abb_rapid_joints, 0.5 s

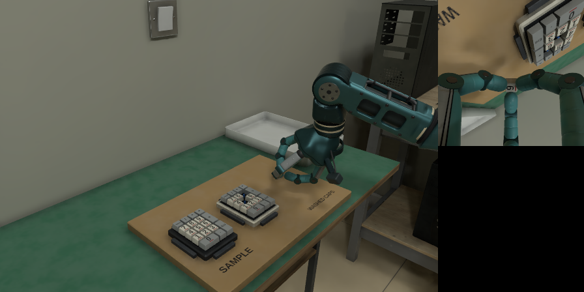R joints 5 -2 111 -10 -110 -12, 447 -58 937, 62 -10 -78, 79 14 60, 14, tips 0 -15 137, 14 8 137, -14 8 137. Torso joints 814. Base. Camera 361 683 1350, 27 -86 -43, -95 -30 0
MoveAbsJ [5.2,-2.1,111.4,-10.3,-110.0,-11.5], vmax, fine, tool0;
g_MoveTo 14.4;
Set_thumb [0.0,-14.8,136.7];
Set_index [13.8,8.0,136.8];
Set_middle [-13.6,7.9,136.6];
Set_torso [814.2];
Set_base [0.0,0.0,0.0];

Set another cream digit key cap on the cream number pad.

MoveAbsJ [-5.5,5.4,101.8,-35.0,-107.0,-49.9], vmax, fine, tool0;
g_MoveTo 0.0;
Set_thumb [0.0,-6.0,130.7];
Set_index [1.8,1.0,127.9];
Set_middle [-1.7,0.9,127.7];
